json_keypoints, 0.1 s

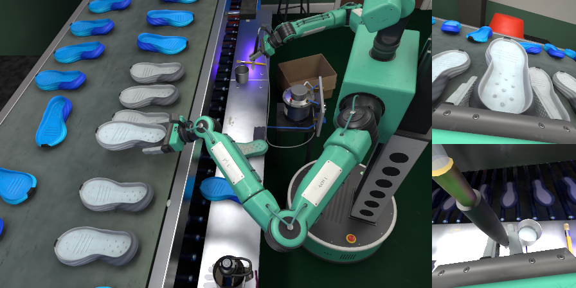R 602 -284 902, 74 30 -60, 39 -92 2, 15. L 686 484 1129, 93 24 -28, 26 -96 5, 97. Base. Camera 151 981 1920, 32 -53 -78, -92 -38 -11
{"right": {"points": [513.6, -319.9, 974.6, 595.6, -267.8, 902.1, 609.1, -299.7, 902.8]}, "left": {"points": [574.8, 455.4, 1162.7, 701.6, 427.7, 1131.5, 671.1, 540.3, 1126.1]}, "base": [0.0, 0.0, 0.000]}

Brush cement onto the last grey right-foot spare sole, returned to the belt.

{"right": {"points": [513.7, -320.1, 974.7, 598.5, -274.7, 902.2, 606.4, -293.3, 902.6]}, "left": {"points": [591.1, 477.6, 1135.5, 712.8, 456.9, 1090.5, 682.9, 559.5, 1089.4]}}
